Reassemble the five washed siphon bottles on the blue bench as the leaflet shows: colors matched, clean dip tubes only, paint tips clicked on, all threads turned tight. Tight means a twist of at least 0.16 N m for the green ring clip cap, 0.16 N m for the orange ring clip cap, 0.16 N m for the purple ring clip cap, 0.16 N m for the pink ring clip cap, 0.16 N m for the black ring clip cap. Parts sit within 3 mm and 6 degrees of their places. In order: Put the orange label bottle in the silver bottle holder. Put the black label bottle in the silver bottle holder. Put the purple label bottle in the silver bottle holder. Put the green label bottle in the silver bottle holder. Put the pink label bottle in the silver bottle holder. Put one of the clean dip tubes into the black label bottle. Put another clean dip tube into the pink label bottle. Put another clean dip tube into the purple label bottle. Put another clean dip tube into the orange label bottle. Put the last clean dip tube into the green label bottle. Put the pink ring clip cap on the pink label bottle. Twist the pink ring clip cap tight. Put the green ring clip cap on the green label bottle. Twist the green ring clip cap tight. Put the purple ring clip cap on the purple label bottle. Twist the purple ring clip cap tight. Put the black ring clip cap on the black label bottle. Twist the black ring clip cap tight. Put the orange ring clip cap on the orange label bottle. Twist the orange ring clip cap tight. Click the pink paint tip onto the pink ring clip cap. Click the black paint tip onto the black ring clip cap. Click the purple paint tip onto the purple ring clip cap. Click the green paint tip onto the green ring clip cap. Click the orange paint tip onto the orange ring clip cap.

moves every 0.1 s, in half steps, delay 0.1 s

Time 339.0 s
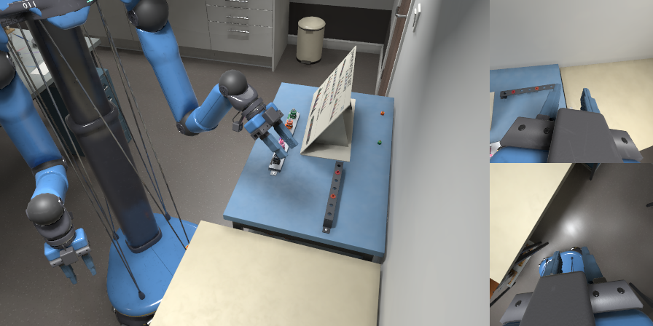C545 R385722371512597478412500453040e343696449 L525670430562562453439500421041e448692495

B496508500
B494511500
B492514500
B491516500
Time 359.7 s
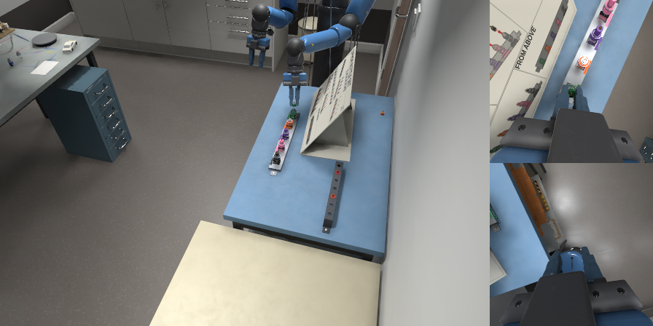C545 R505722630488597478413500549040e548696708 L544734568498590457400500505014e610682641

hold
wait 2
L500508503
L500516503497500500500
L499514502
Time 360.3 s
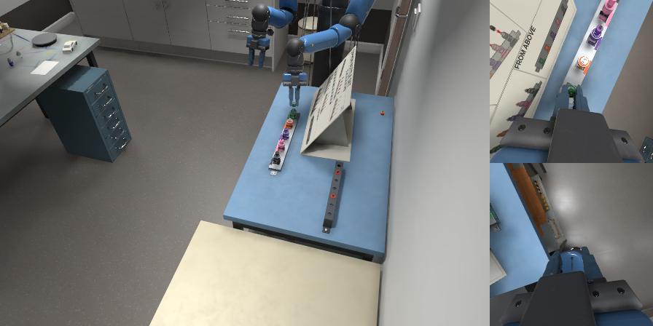C545 R505722630488597478413500549040e548696708 L544735569498590457400500505014e610683642

L500508500500500500500
L500502497
L501502496503500500500
L501502496516500500500
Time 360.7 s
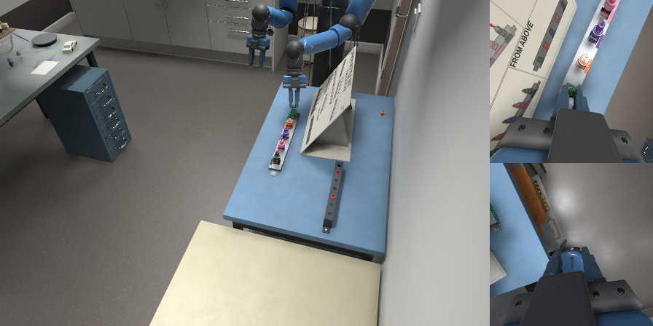C545 R505722630488597478413500549040e548696708 L544737568498590456400500505014e610682641

L500502497530500498500
L498502499535500498500
L500502500534500499500
L502500501521500499500
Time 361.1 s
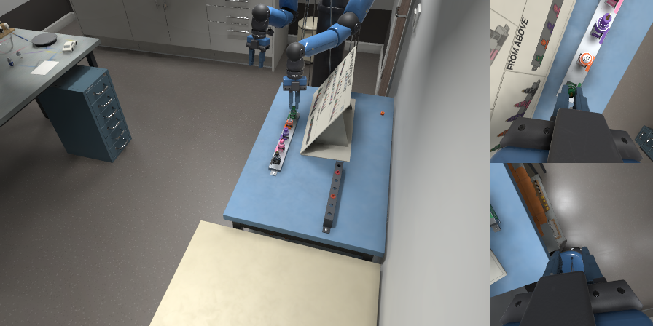C545 R505722630488597478413500549040e548696708 L544738568499596473400500505014e606678635

hold
hold
hold
hold
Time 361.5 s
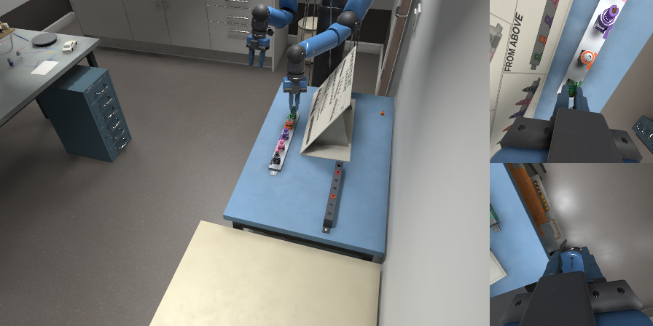C545 R505722630488597479413500549040e548696708 L544738568499598483400500505014e604675631

L498506499
L498512499
L500514500
L503520503
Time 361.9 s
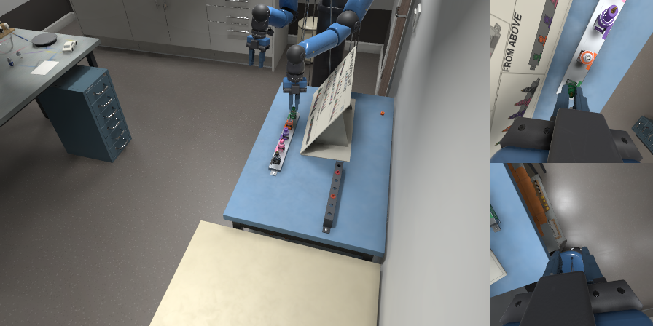C545 R505722630488597478413500549040e548696708 L544738568499598482400500505014e604675631

hold
L502520501
hold
hold
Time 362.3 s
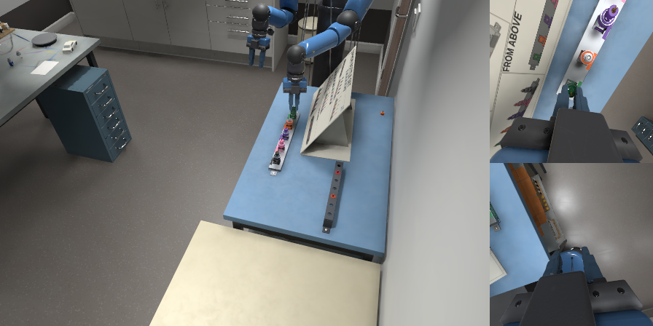C545 R506722631488597478413500549040e548695708 L544738568499598482400500505014e604675631

L502510501
L502502501503500500510
hold
hold
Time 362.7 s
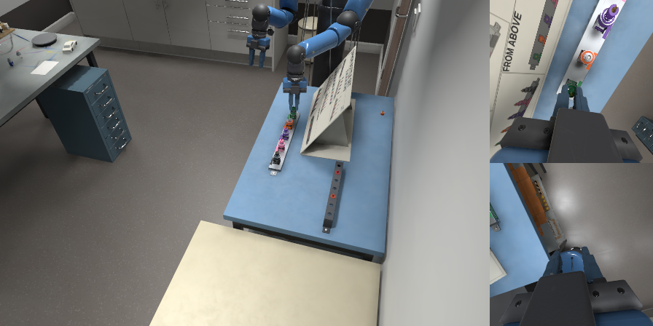C545 R505722630488597478413500549040e548696708 L544738568499598482400500505014e604675631

L502500501
hold
hold
hold
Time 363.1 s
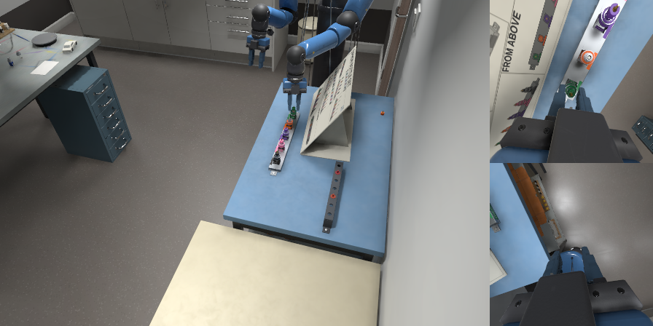C545 R505722630488597478413500549040e548696708 L544738568499599483400500505024e604675631

hold
L500480500500500500516
L502460504
L512458520
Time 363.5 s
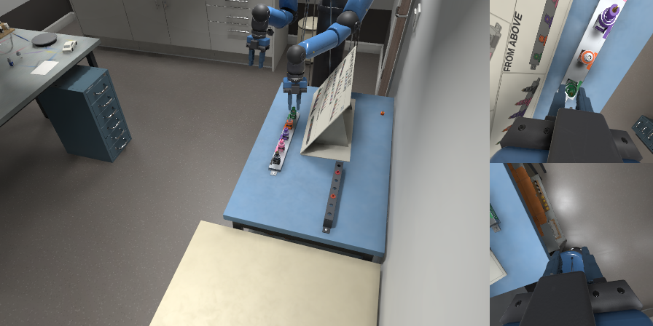C545 R505722630488597479413500549040e548696708 L544737568499599483400500505024e604675631

L524468540498498499500
L540484566496496499500
L549496586496494499500
L554504592496494499500
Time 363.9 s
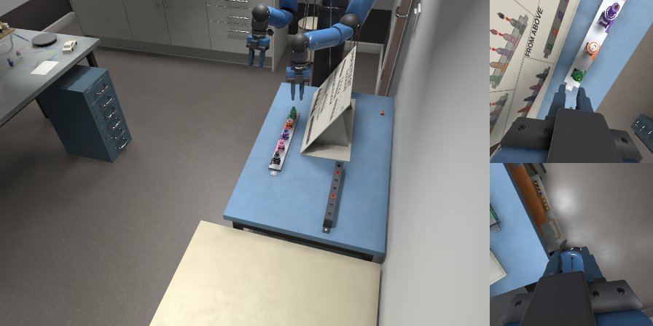C545 R505722630488597479413500549040e548696708 L550730579499598481400500503025e614685642

L555504594496494499500
L555504594496494499500
L554506592496494499500
L555506591496494499500
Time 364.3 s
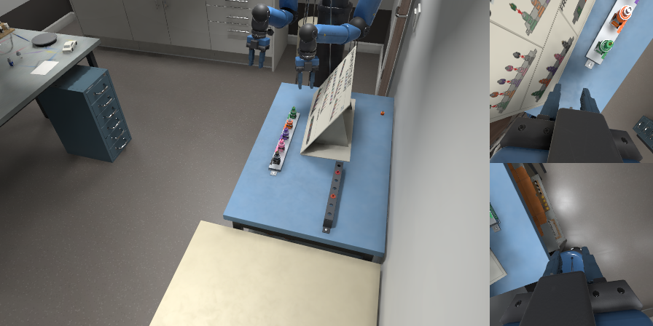C545 R505722630488597479413500549040e548696708 L561730597500597477400500499040e625691654

L558504591497494500500
L568506581498490499500
L581508568498486499500
L594508546498480499500
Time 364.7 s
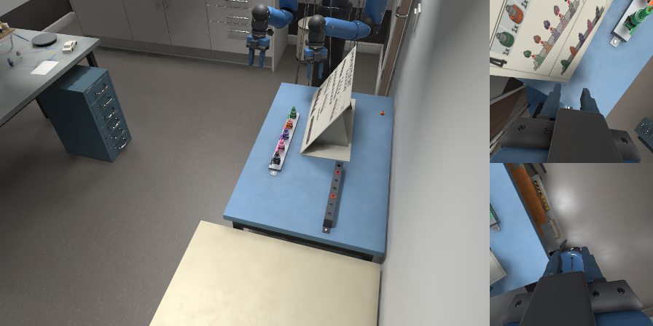C545 R505722630488597479413500549040e548696708 L574731616501597475400500494040e642696666

L604508525500476500500
L607508514500474500500
L607508507501474498500
L607510499501472498500
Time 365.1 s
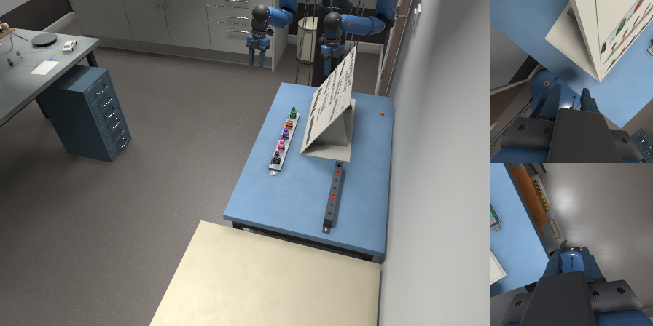C545 R505722630488597478413500549040e548696708 L599733624506597475403499474040e664694679

L602512485503470500500
L594512463506470502500
L583512441507470503500
L575514430507470503500
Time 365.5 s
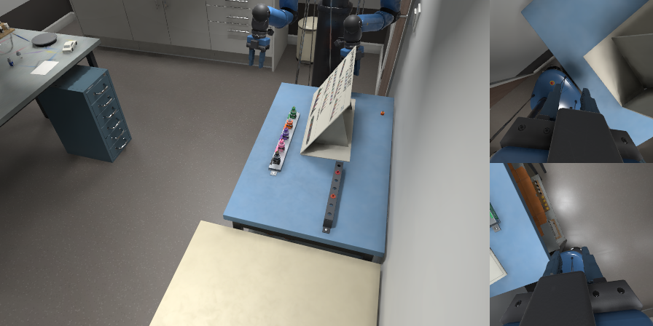C545 R505722630488597478413500549040e548696708 L621735619509598481412499453040e664692691

L567514420507470503500
L559514411506470502500
L550514404503470500500
L538514399500470500500
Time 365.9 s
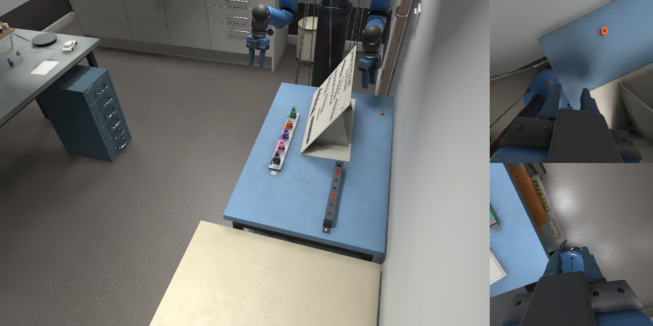C545 R505722630488597478413500549040e548696708 L635739601510599488425500434040e651695681

L527514396498472499500
L521514404497474497500
L517514416497478497500
L511516439498484499500
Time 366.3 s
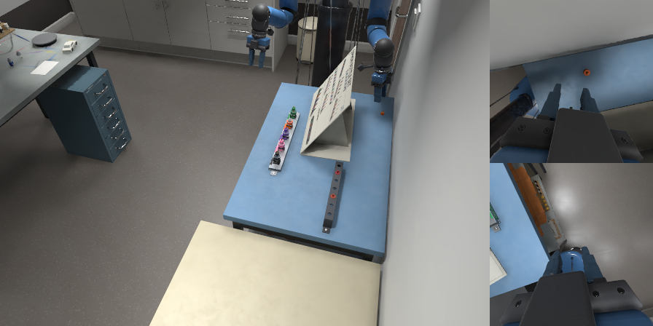C545 R505722630488597478413500549040e548696708 L641742580513599490440500420040e647695662

L506516464498490499500
L504510483
hold
hold
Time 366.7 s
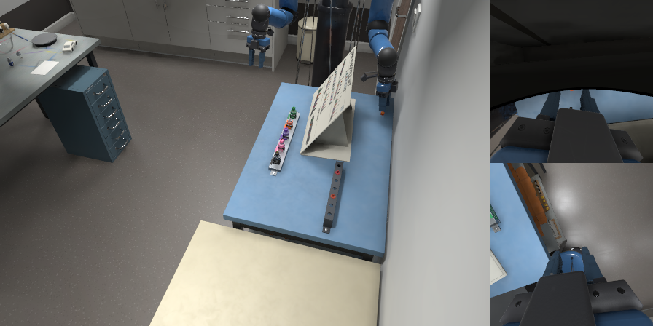C545 R505722630488597479413500549040e548696708 L643745573514599491446500416040e646695657

hold
hold
hold
hold
L498518499
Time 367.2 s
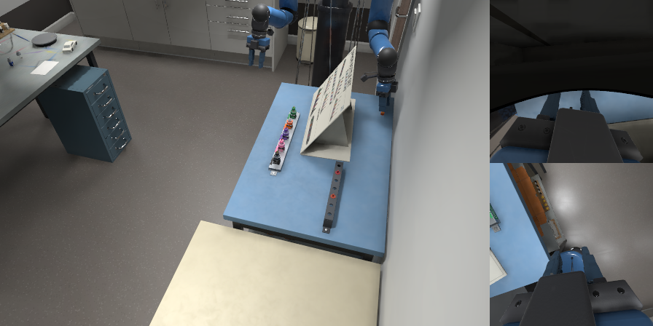C545 R505722630488597479413500549040e548696708 L643745573514599490445500416040e646695657

L500534497
L500534497
L500526500
L499514502
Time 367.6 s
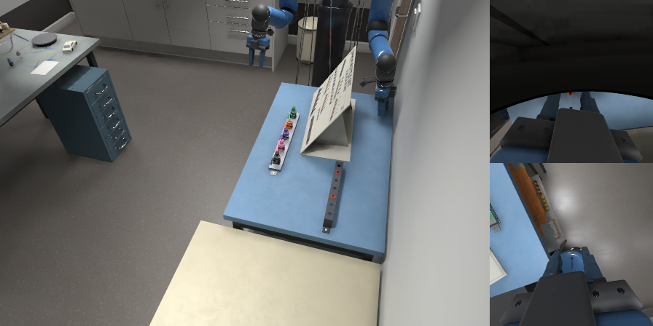C545 R505722630488597479413500549040e548696708 L642752572514599491445500416040e646695657

L500504500
hold
L500500500500500500460
hold
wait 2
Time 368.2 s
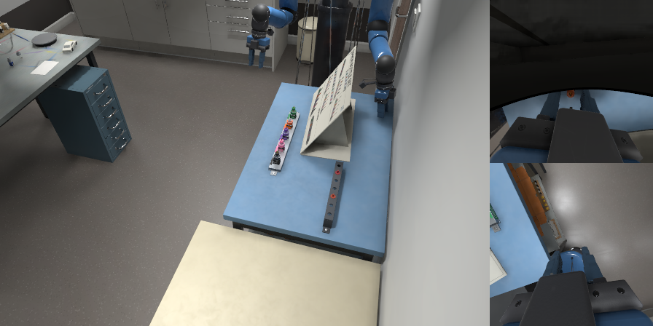C545 R505722630488597479413500549040e548696708 L642753572514599490445500416040e646695657

hold
hold
hold
hold
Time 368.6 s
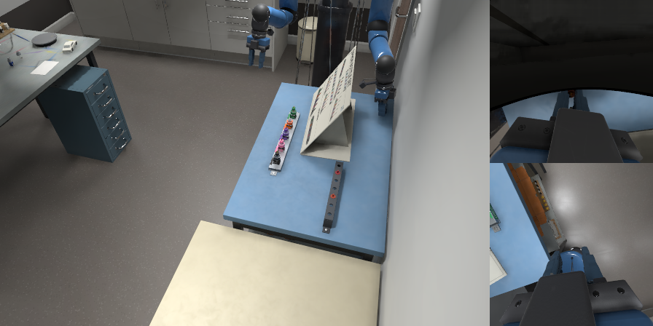C545 R505722630488597478413500549040e548696708 L642753572514599490445500416014e646695657

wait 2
L500480510500504500500
L495460525500508500500
L488456550500518500500
L482458576501530498500
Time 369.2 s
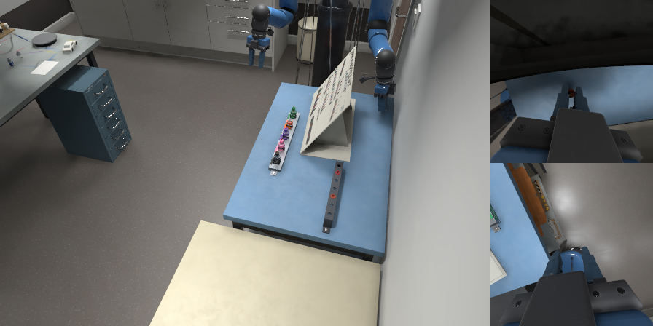C545 R505722630488597479413500549040e548696708 L642747576513599489441499419014e646695660

L480462592501536498500
L480464597502536501500
L476464596502538501500
L470466591500540500500
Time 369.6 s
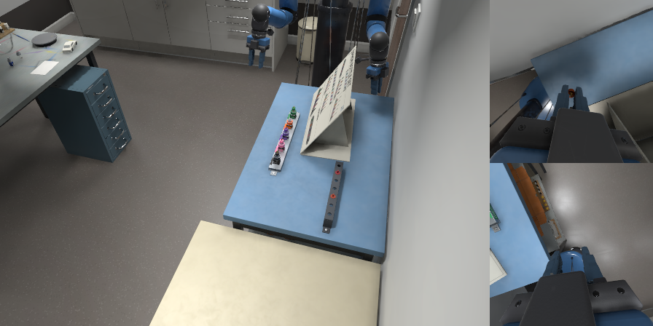C545 R505722630488597479413500549040e548696708 L637738596510599486422500437014e650695678

L458468587500542500500
L446468582498544499500
L432470571497546497500
L419474558496546499500
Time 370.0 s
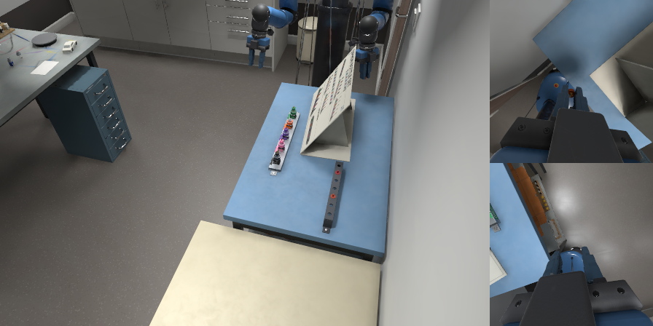C545 R505722630488597479413500549040e548696708 L627731615507598482406500466014e660692692

L408480544496544499500
L401484530494544501500
L395484515494540501500
L392484503493534502500
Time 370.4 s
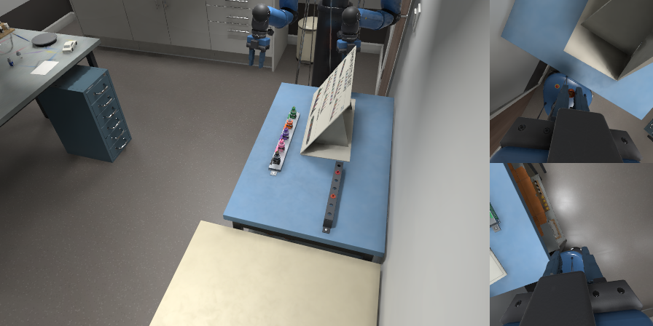C545 R505722630488597479413500549040e548696708 L603726624500597475400501502014e666693682

L393486486493524502500
L398488467490516502500
L410488445490504502500
L423490430490494502500
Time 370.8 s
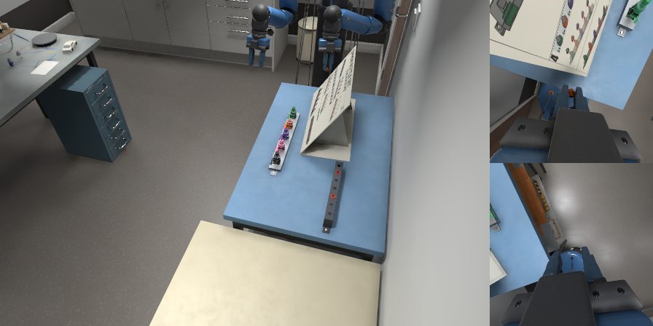C545 R505722630488597478413500549040e548696708 L584724618496595470401501514014e654695673

L430490421492492501500
L436492417493492502500
L440492415493494502500
L442492412493496502500
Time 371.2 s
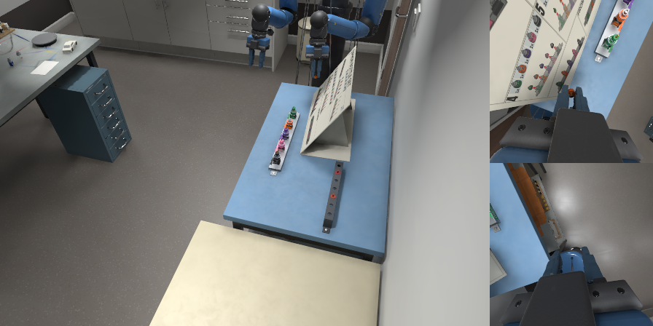C545 R505722630488597479413500549040e548696708 L569722601497593464400500508014e636695662

L442490412494498501500
L444490411494498501500
L444492411494498501500
L445494412
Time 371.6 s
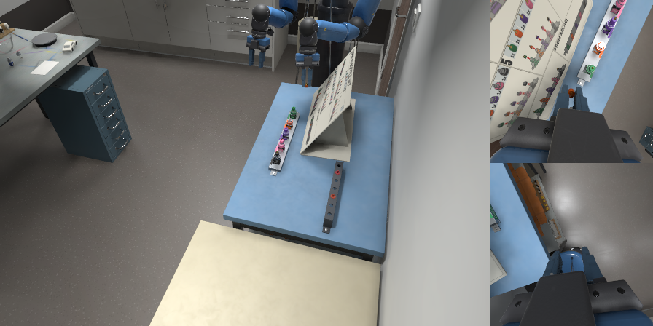C545 R505722630488597478413500549040e548696708 L556720581498592461400501506014e621690650

L446492410496500502500
L448492412495500503500
L452494420496500502500
L457498432497500500500
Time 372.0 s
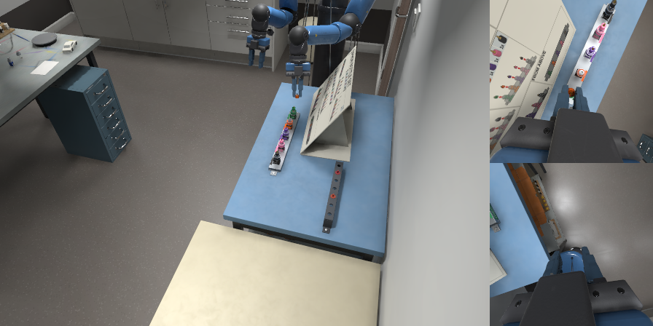C545 R505722630488597478413500549040e548696708 L545719561498591458400500506014e608680637

L469506449496500502500
L481510469
L492508488
L497502497
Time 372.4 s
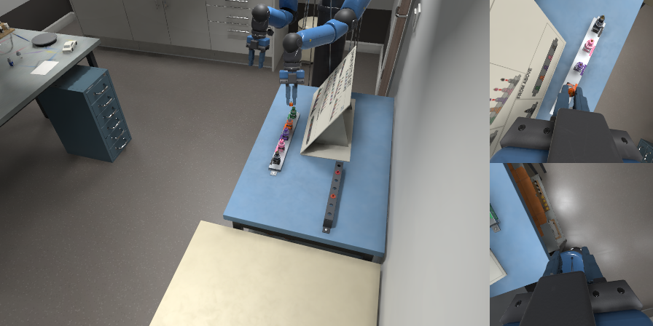C545 R505722630488597479413500549040e548696708 L538720551498590457400500505014e601671629

hold
hold
R500500500 L500502500
R500510500e500510500 L500510500e500510500
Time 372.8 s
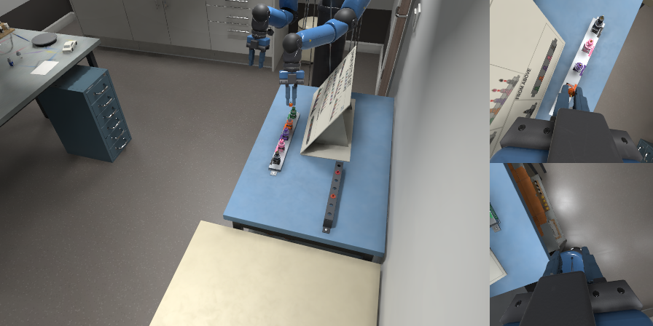C545 R505722630488597478413500549040e548696708 L538720551497590456400500505014e600671629

R500526500e500528500 L500526500e500526500
R500540500e500540500 L502542501e500538500
R500546500e500542503 L500546500e500542500
R500546500e500540503 L500544500e500540500
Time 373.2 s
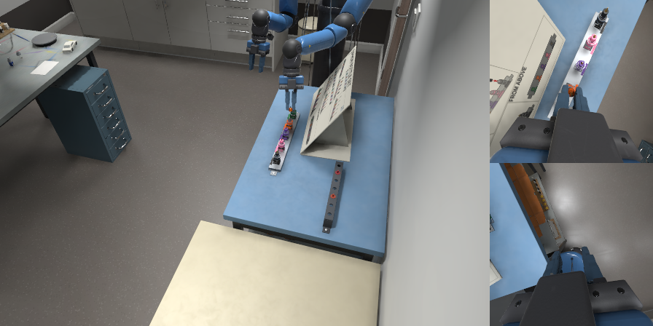C545 R505729630488597479413500549040e548701708 L538727551497590457400500505014e600676629

R500538500e500540500 L500536500e500538500
R502520501e498534496 L502522501e500532500
hold
hold
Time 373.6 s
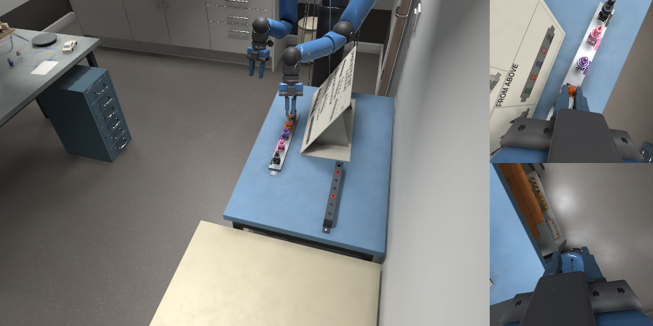C545 R505736630488597478413500549040e548710708 L538734551497590457400500505014e601685629

R500500500
hold
hold
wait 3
L499508502
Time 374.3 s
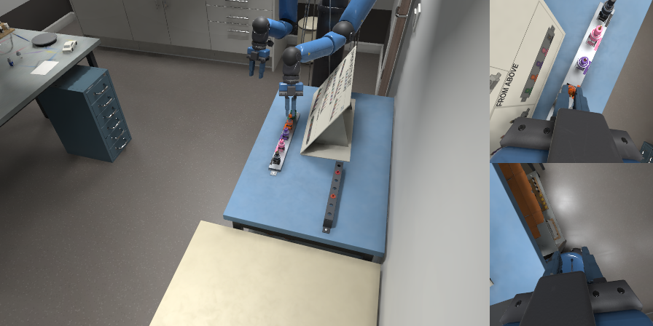C545 R505736630488597479413500549040e548709708 L538734551497590457400500505014e601685629

L500514503
L500512503
L500508500
L500504497
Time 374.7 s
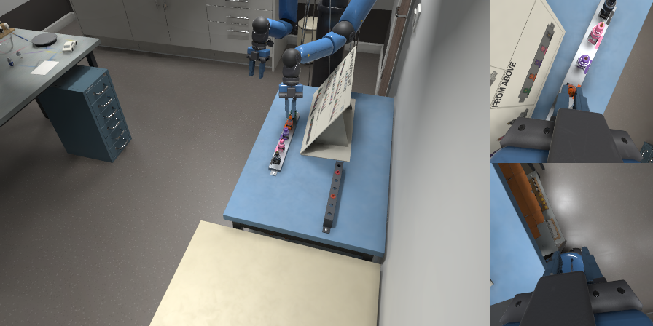C545 R505736630488597479413500549040e548709708 L538736551497590457400500505014e601685629

L499502494503500500500
L501502496515500497500
L501502498530500498500
L500502497535500498500
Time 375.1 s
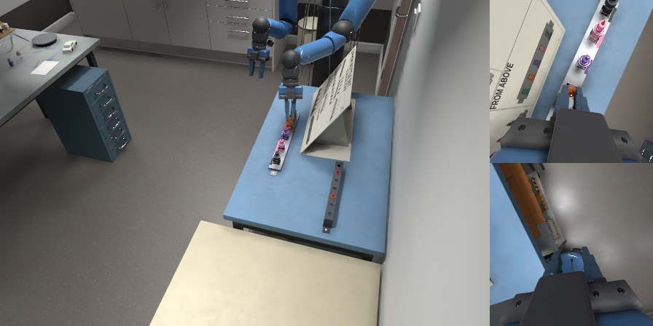C545 R505736630488597478413500549040e548709708 L538737551498592461400501506014e599682626

L500504500534500499500
L502502501521500499500
hold
hold
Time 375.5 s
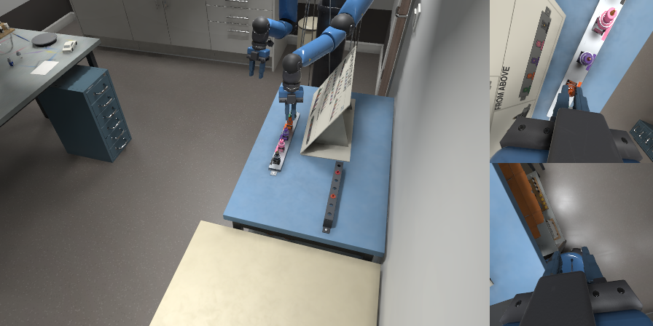C545 R505736630488597479413500549040e548709708 L538737550499598483400500506014e595671617

L502508501
L500514500
L500518500
L500524500
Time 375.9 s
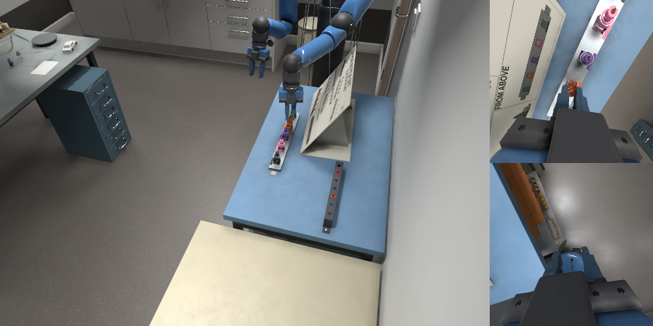C545 R506735631488597478413500549040e548709708 L538738551499598482400500506014e595670616

hold
hold
hold
L502512501
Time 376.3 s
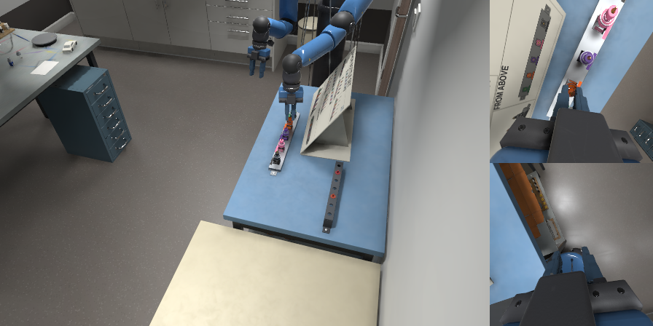C545 R506735631488597478413500549040e548709708 L538738551499598482400500505014e595669616

L502504501503500500511
L501502498
hold
L502502501
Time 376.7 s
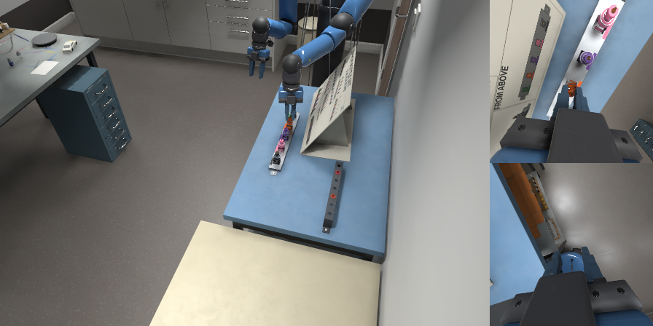C545 R505736630488597479413500549040e548709708 L538738550499599483400500505014e595670616

hold
hold
hold
L500480500500500500540
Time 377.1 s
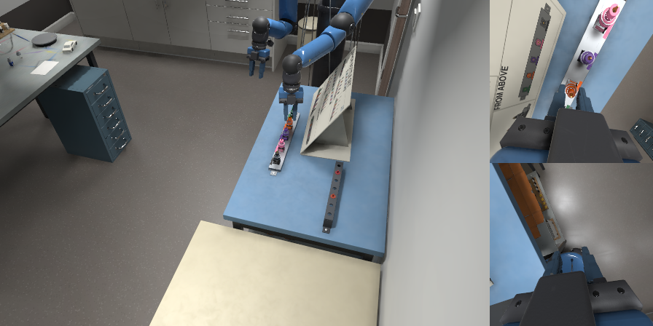C545 R505736630488597478413500549040e548709708 L538738551499599483400500505025e595670616

L500456500500500500540
L500434500500500500540
L500420500500500500540
L500420500500500500533
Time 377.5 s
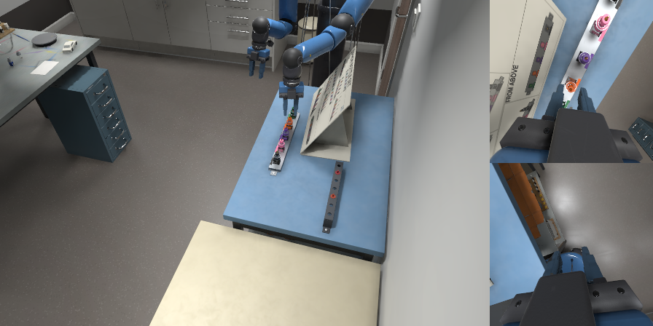C545 R505736630488597479413500549040e548709708 L538727550499599483400500506044e595671617

L502432501
L500448500
L500464500
L500482500
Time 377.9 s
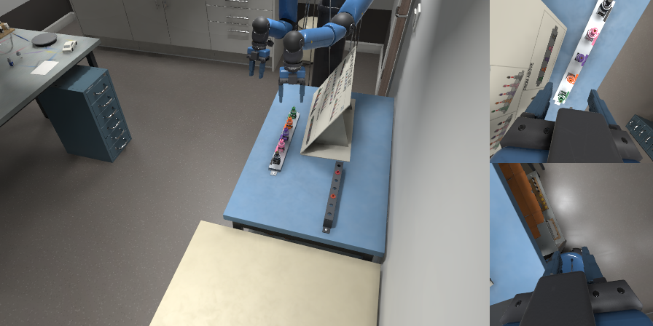C545 R505736630488597479413500549040e548709708 L538714551499599483400500506070e595670616

hold
hold
hold
hold
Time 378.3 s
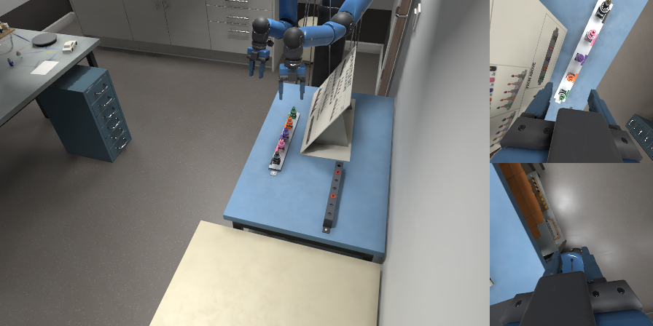C545 R505736630488597479413500549040e548709708 L538712551499599483400500506070e594669616

hold
hold
hold
hold
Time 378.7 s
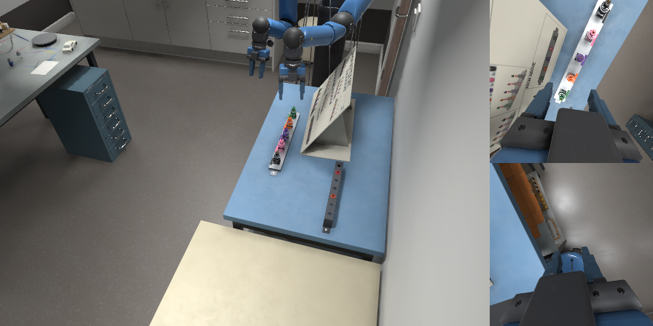C545 R505736630488597479413500549040e548709708 L538712551499599483400500506070e594669616

hold
hold
hold
hold
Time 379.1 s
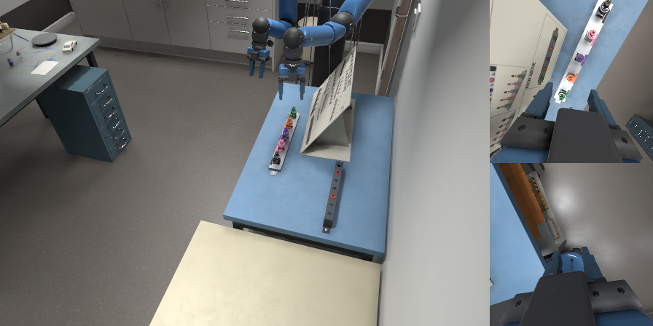C545 R505736630488597479413500549040e548709708 L538712551499599483400500506070e594669616

done
